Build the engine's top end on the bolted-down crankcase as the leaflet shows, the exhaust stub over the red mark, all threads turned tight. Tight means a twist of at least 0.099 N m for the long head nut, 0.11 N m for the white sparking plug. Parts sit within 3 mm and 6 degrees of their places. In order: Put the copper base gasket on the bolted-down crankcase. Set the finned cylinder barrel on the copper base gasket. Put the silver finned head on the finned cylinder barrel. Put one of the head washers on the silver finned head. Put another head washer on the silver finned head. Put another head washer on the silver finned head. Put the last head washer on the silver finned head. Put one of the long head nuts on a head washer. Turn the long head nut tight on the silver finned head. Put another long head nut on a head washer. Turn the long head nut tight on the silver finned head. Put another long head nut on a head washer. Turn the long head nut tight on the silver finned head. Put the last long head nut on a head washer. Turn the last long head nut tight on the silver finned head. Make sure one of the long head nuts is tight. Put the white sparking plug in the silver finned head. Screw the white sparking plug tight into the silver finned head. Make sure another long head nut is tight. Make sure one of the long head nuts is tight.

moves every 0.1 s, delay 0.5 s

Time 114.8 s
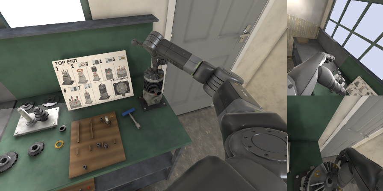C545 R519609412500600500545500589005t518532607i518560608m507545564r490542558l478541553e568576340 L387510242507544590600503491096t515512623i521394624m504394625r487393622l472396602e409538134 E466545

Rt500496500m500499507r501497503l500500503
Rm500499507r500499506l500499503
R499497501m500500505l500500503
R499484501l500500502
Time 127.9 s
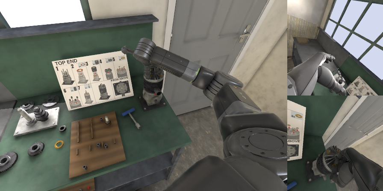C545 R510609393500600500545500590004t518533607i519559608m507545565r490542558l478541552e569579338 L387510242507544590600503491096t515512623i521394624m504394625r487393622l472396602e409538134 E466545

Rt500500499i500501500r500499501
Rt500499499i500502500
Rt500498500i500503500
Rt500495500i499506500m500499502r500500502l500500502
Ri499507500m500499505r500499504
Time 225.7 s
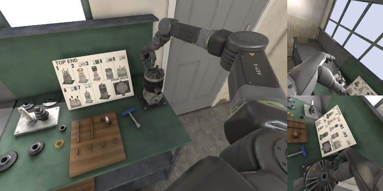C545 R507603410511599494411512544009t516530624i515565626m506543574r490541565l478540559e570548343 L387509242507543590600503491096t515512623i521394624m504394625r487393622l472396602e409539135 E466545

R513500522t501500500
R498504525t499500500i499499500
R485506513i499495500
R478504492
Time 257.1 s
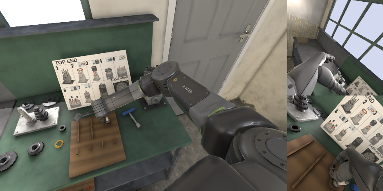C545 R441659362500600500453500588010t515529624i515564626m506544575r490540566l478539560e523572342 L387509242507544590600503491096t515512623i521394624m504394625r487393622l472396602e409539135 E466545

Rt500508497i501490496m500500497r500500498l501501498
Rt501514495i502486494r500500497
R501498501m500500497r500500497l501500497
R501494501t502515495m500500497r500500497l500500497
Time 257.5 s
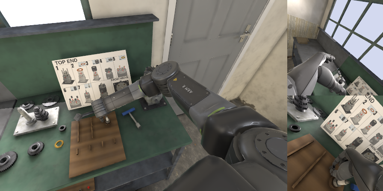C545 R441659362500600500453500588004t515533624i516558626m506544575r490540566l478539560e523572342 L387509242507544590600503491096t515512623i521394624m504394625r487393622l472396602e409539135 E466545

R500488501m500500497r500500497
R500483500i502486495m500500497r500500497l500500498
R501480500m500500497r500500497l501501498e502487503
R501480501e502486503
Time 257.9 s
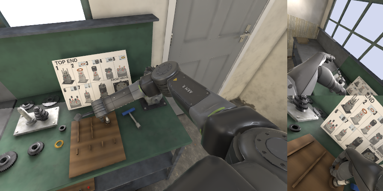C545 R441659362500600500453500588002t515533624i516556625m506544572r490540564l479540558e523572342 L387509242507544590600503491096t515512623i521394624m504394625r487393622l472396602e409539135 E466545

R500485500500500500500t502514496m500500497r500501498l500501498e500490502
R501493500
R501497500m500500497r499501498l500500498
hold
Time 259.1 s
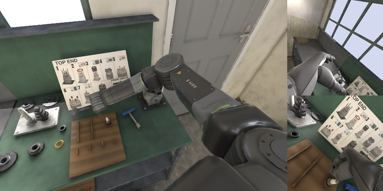C545 R442648363500600500455500589002t515534624i516556626m506545564r490541556l479541551e525565344 L387510242507544590600503491096t515512623i521394624m504394625r487393622l472396602e409539135 E466545

R541468521500516499500
R542464520500516500500
R544469517499516500500
R546469516500516500500
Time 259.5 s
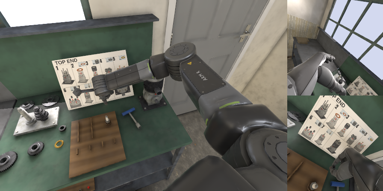C545 R451633375500600500474500597002t515534624i516556626m506545563r490543556l478542551e533557346 L387510242507544590600503491096t515512623i521394624m504394625r487393622l472396602e409539135 E466545

R547471514500516499500
R548473513500517499500
R549475511500516500500e532488493
R551477510500516500500
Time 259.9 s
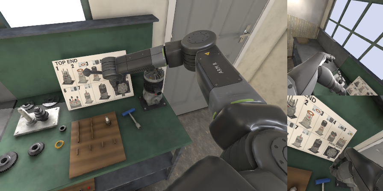C545 R467619383500600500497500600002t515534624i516556626m506545563r490543556l478542551e544549347 L387510242507543590600503491096t515512623i521394624m504394625r487393622l472396602e408539135 E466545

R550482509499516499500
R541491506499513499500
R530499504500509500500
R515502502500505500500
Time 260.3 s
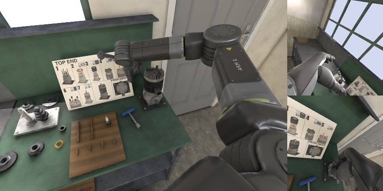C545 R486607389500600500520500598002t515534624i516556626m506545563r490543556l478542551e557544345 L387510242507543590600503491096t515512623i521394624m504394625r487393622l472396602e408539135 E466545

hold
hold
hold
hold
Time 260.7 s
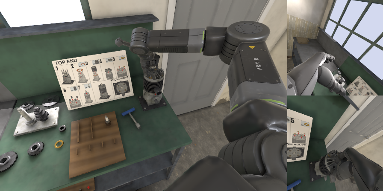C545 R506600392500600500541500591002t515534624i516556626m506545563r490543556l478542551e570542342 L387509242507544590600503491096t515512623i521394624m504394625r487393622l472396602e408539135 E466545

hold
hold
R500500501
R500500502
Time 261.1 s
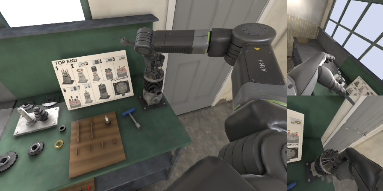C545 R510600393500600500545500589002t515534624i516556626m506545563r490543556l478542551e572542341 L387509242507544590600503491096t515512623i521394624m504394625r487393622l472396602e408539135 E466545

R500502502
R500503501
R500504500
R500505500
R500505501
R500505501
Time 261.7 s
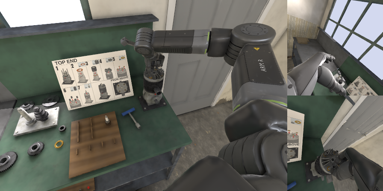C545 R510600393500600500545500589002t515534624i516556626m506545563r490543556l478542551e572542341 L387509242507544590600503491096t515512623i521394624m504394625r487393622l472396602e408539135 E466545

R500504500
R500504500
hold
R500500501500500500500
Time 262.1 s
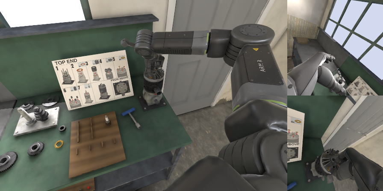C545 R510602393500600500545500589002t515534624i516556626m506545563r490543556l478542551e572543341 L387509242507544590600503491096t515512623i521394624m504394625r487393622l472396602e408539135 E466545

hold
hold
hold
hold
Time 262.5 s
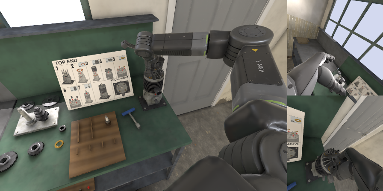C545 R510603393500600500545500589002t515534624i516556626m506545563r490543556l478542551e572544342 L387509242507544590600503491096t515512623i521394624m504394625r487393622l472396602e408539135 E466545

hold
Rt502512496i502489496
Rt501505499i501495499
Rt500499500i500501500
Rt500499500
Rt500498500i500502500
Rt500498500
Rt500496500i499504500
hold
R500499500t500499500i499504500m500498503r500500503l500499504
Rt500502500m500499504r500499504l500499503
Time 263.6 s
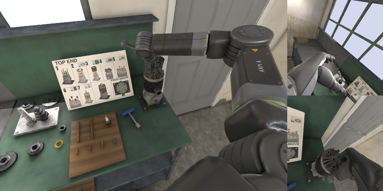C545 R510603393500600500545500589005t515532624i516558626m506545563r490543556l478542551e572544341 L387509242507544590600503491096t515512623i521394624m504394625r487393622l472396602e408539135 E466545

R499500500500499499500m500499507r500498507l501498505
R492501498504500497500m500500504l500500503
R483501494510500494500r500500503l500500503
R493501489509500495500m500500502r500500502l500500502
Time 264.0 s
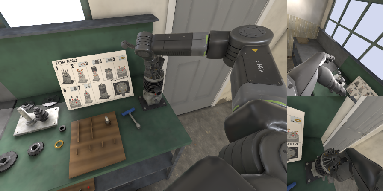C545 R510603393500600500545500589011t515528624i515561626m506545563r490543556l478542551e572544341 L387509242507544590600503491096t515512623i521394624m504394625r487393622l472396602e408539135 E466545

R513501486i500499499r500500502
R524498497m500500502l500500501
R522496510i500493498m500500502l500500501
R502494520m500500502
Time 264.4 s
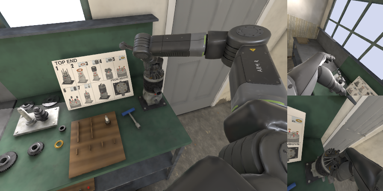C545 R508603392503600504545495589009t515530624i515564626m506544570r490541563l478540556e571544342 L387509242507544590600503491096t515512623i521394624m504394625r487393622l472396602e408539135 E466545

R482497520i500499500m500500502e478494507
R474502506l501499501e477495507
R479504490t507503500i500501500
R498505481t506505499
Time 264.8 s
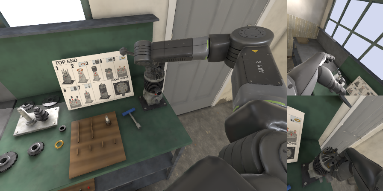C545 R512603390506599510544488589009t515530624i515565625m506543572r490541565l478540558e573544341 L387509242507544590600503491096t515512623i521394624m504394625r487393622l472396602e408539134 E466545

R518501481t502501500r500500501
R526498496t499500500
R524496510t499499500i499494499
R503494519
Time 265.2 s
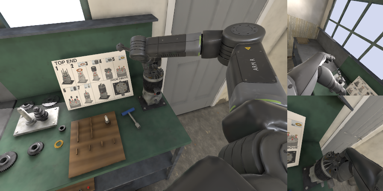C545 R507602395506599510544488589010t513528625i515563625m506543574r490541565l479539559e567543343 L387509242507544590600503491096t515512623i521394624m504394625r487393622l472396602e408538135 E466545

R482497519
R474502506
R478505491e484498505
R497505482t506505500e503498499
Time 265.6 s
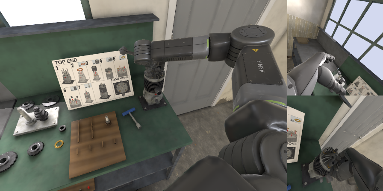C545 R513603390506599510544488589009t515530624i515566625m506543574r490541566l479539560e573544341 L387509242507544590600503491096t515512623i521394624m504394625r487393622l472396602e408539134 E466545

R518502481t502502500e521498493
R526498495t500501500
R524496509t499500500
R502494519
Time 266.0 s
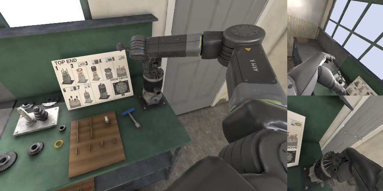C545 R507602395506599510544488589011t513528624i515563625m506543574r490541566l479539560e568544343 L387509242507544590600503491096t515512623i521394624m504394625r487393622l472396602e408539135 E466545

R481498520
R474502506
R478504490
R497505481t507505499
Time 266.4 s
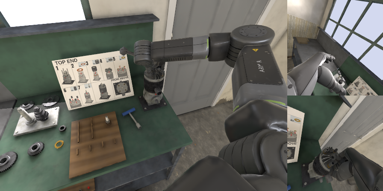C545 R513603390506599510544488589009t516530624i515565625m506543574r490541566l479539560e573544341 L387509242507544590600503491096t515512623i521394624m504394625r487393622l472396602e408539134 E466545

R518503481t502501500
R526498495e523498492
R525496510t499499500
R503493519t499500500
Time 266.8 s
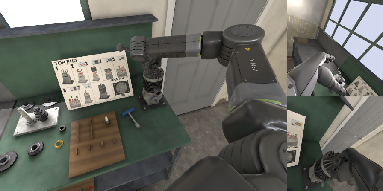C545 R507603395506599510544488589011t513528625i515563625m506543574r490541566l479539560e568544343 L387509242507544590600503491096t515512623i521394624m504394625r487393622l472396602e408539135 E466545

R482498519
R474502505
R478504491
R498505482t506504499
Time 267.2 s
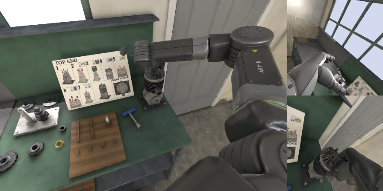C545 R512604390506599510544488589009t516530624i515565626m506543574r490541566l479539560e573544341 L387509242507544590600503491096t515512623i521394624m504394625r487393622l472396602e408539134 E466545

R518503481t501501500
R526498495e523499492
R523496509e515496494
R502494519
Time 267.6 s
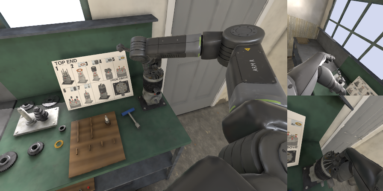C545 R507603395506599510544488589010t513528625i515563625m506543574r490541566l479539560e568544343 L387509242507544590600503491096t515512623i521394624m504394625r487393622l472396602e408539135 E466545

R482497520
R474501506
R478504491
R498505482t505505499
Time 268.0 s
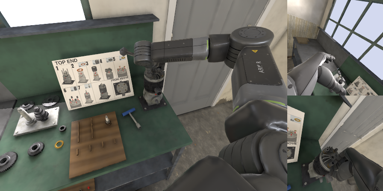C545 R513604390506599510544488589009t515530624i515564625m506543574r490541566l479539560e573544341 L387509242507544590600503491096t515512623i521394624m504394625r487393622l472396602e408539134 E466545

R518502481t501502500
R526498495
R523496509e513497495
R502494519t500499500
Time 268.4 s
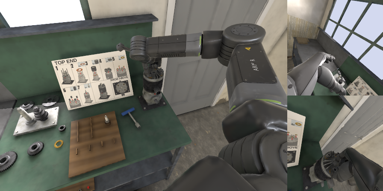C545 R508602396506599510544489589013t511526625i515563625m506543574r490541566l479539560e567543343 L387509242506543590600504491096t515512623i521394624m504394625r487393622l472396602e407539135 E466545

R481497520
R474503506
R478505491t507503500
R498505481
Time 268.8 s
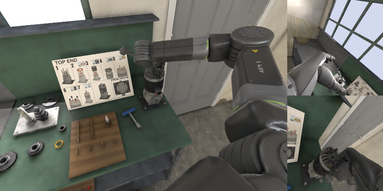C545 R513603390506599510544488589009t515530625i515564625m506543574r490541566l479539560e573544341 L387509242507544590600503491096t515512623i521394624m504394625r487393622l472396602e408539134 E466545

R518502481
R526498495t500501500
R524496509t499500500e516498494
R503494519e495494501
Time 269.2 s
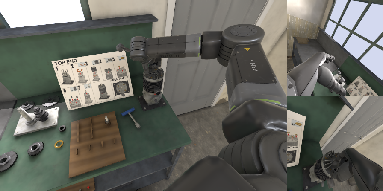C545 R507603395506599510544488589011t513528625i515563625m506543574r490541566l479539560e567544343 L387509242507544590600503491096t515512623i521394624m504394625r487393622l472396602e408539135 E466545

R482497520
R474502506
R478505490t507503500
R498505482t507505499
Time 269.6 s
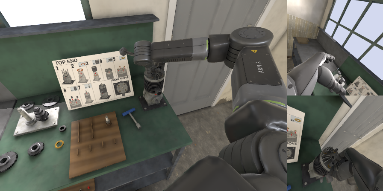C545 R512604390506599510544488589009t516530625i515565626m506543574r490541566l479539560e573545341 L387509242507544590600503491096t515512623i521394624m504394625r487393622l472396602e408539134 E466545

R518502481t502501500
R526499495
R524497509t499499500
R503494519t499500500
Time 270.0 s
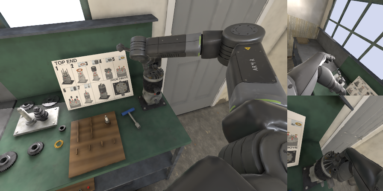C545 R507603395506599510544488589011t513528625i515563625m506543574r490541566l479539560e567543343 L387509242507544590600503491096t515512623i521394624m504394625r487393622l472396602e408539135 E466545

R482497520e478494507
R474501506e475497508
R477504491t507503500e484500505
R487505487t506505499
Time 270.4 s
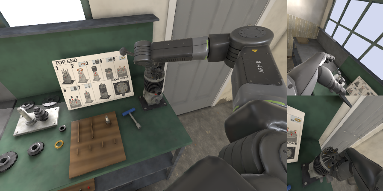C545 R512604390506599510544488589009t516530625i516564625m506543574r490541566l479539560e573544341 L387509242507544590600503491096t515512623i521394624m504394625r487393622l472396602e408539134 E466545

R497502493t501501500
hold
hold
hold
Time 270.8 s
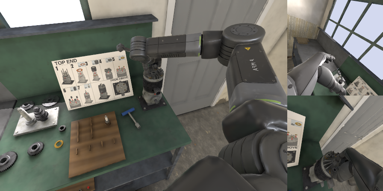C545 R507603395506599510544488589011t513528625i515563625m506543574r490541566l479539560e567543343 L387509242506543590600504491096t515512623i521394624m504394625r487393622l472396602e408539135 E466545

R512501493
R523500489
R526497499i499500500
R520496512i499494499
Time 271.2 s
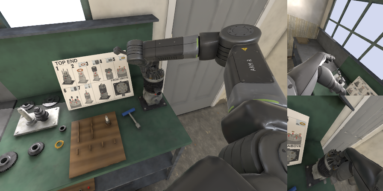C545 R505604392506599511544488589009t515530625i515564625m506543574r490541566l479539560e566544343 L387510242507543590600503491096t515512623i521394624m504394625r487393622l472396602e408539135 E466545

R499494520
R480498518e475496508
R474502503i500501500
R481504488i500501500
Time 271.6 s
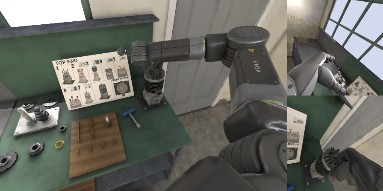C546 R511605389506599510544488589011t515530625i515568626m506543574r490541566l479539560e571544341 L387510242507544590600503491096t515512623i521394624m504394625r487393622l472396602e409539134 E466545

R502504480t504504499
R521501483t501501500
R526498499i500499500
R520496512i499493499
